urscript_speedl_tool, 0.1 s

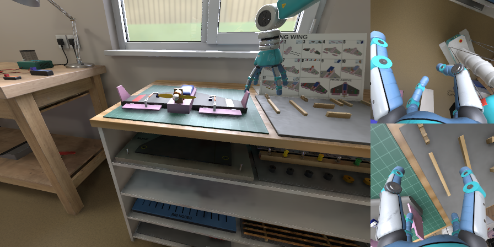R 296 146 569, 16 99 0, 12 -2 -99, 126, tips 0 -73 123, 72 0 123, 0 73 123, -73 0 123. L -392 36 22, 0 100 0, 65 0 76, 26, tips 0 20 123, 96 0 108, 0 -19 123, -93 0 111. Base. Head -36 28. Camera 232, 0 46 89, 100 0 0

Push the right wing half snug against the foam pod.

speedl(in_tool([0.028, 0.000, 0.087, -0.06, 0.00, 0.04]), a=5) # right
rq_move(0) # right
set_thumb([0.000, 0.000, 0.000]) # right
set_index([0.000, 0.000, 0.000]) # right
set_middle([0.000, 0.000, 0.000]) # right
set_ring([0.000, 0.000, 0.000]) # right
speedl(in_tool([0.000, 0.000, 0.000, 0.00, 0.00, 0.00]), a=5) # left
rq_move(203) # left
set_thumb([0.000, 0.000, 0.000]) # left
set_index([0.000, 0.000, 0.000]) # left
set_middle([0.000, 0.000, 0.000]) # left
set_ring([0.000, 0.000, 0.000]) # left
set_base([0.000, 0.000, 0.00])
set_head([0.00, 0.00])
